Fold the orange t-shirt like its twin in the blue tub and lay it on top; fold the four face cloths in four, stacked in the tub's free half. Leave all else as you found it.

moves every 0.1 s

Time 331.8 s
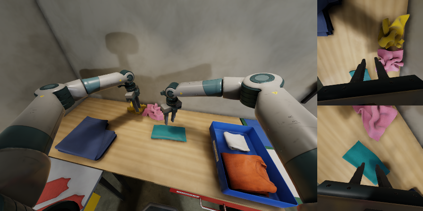C541 R515644370499600501589501545042e583548324 L459636397515599497518500598034e391563336

R463505494500521498500 L479496507
R463506494500521498500 L480496506500499499500
R465506494500521498500 L482496506
R468505495500522498503 L483497505500500499500
R472504496501522498500 L485497505
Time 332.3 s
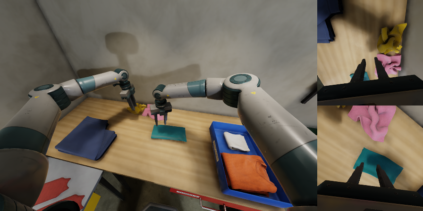C541 R500646368502600500598498517049e568550326 L451635400516599497517500598034e388563334

R476504497501522498500 L487497504
R482503497501521498500 L492497503500500499500
R488502497500520499500 L495498502
R494500498500515499500
hold
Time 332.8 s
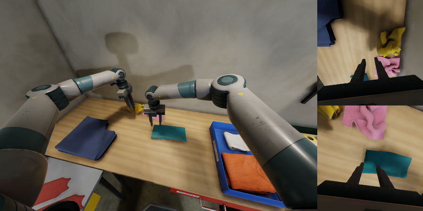C541 R493648367505600499599495489049e560551327 L447635402517598497517500598034e387563334

L500498499
hold
hold
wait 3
L502498498
R502499498
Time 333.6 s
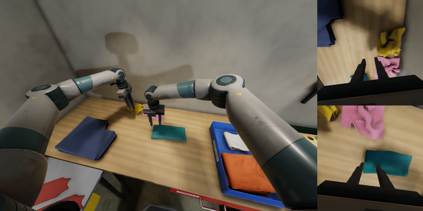C541 R493648367505600499599495486049e559551327 L447635402517598497517500598034e386563334

hold
hold
hold
hold
R500508498
R499518496500500499500
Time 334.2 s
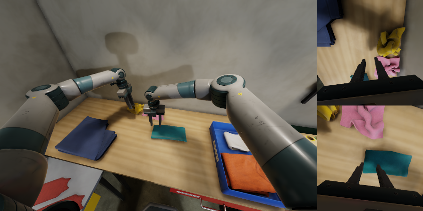C541 R493648367505600499599495486049e559551327 L447635402517598497517500598034e386563334

R497533494
R496542493500500498500 L501499499
R496543493
R497536493500500498500
R499522495
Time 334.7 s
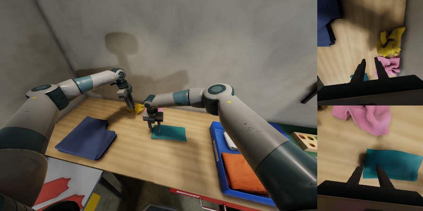C541 R492663365507600499599493486049e555561327 L447635402517598497517500598034e387563334

R499511496
hold
hold
R501500499
hold
R502500499500500500491
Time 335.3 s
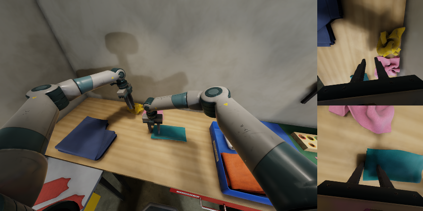C541 R491666365508600499599492486049e553563326 L447635402517598497517500598034e387563334

R504499498500500499500
R506499498500500498490
R508499498500500497490
R508500498500500496490
R509499498500501495500
